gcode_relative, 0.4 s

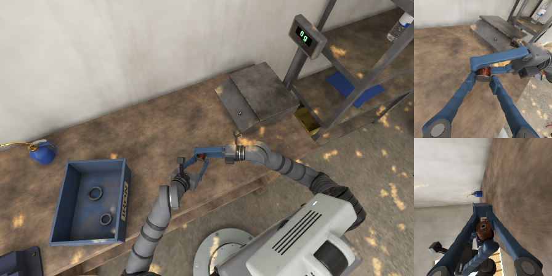R 497 -28 127, 60 78 -20, 0 -24 -97, 18. L 461 -15 118, 42 -74 -52, -82 -56 13, 35. Camera 124 194 1057, 39 -27 -88, -53 -85 3

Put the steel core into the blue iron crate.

T1 G91 G1 X5.0 Y-3.7 Z1.6 A0.0 B0.0 C0.0 S0.4
T2 G91 G1 X0.0 Y0.0 Z0.0 A0.0 B0.0 C0.0 S0.0
